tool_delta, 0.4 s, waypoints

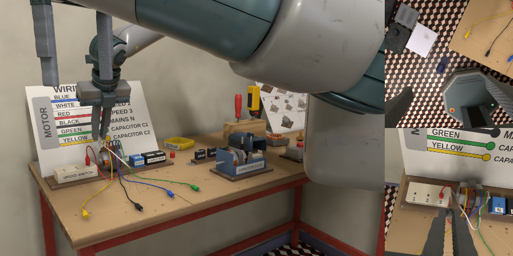R -264 228 910, -25 89 38, 84 0 55, 12. L -192 41 581, 0 100 0, 38 0 92, 128. Base. Camera 1174, 0 22 97, 100 0 0

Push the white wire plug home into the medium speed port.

R518447562501534499488 L500499500 B501500500
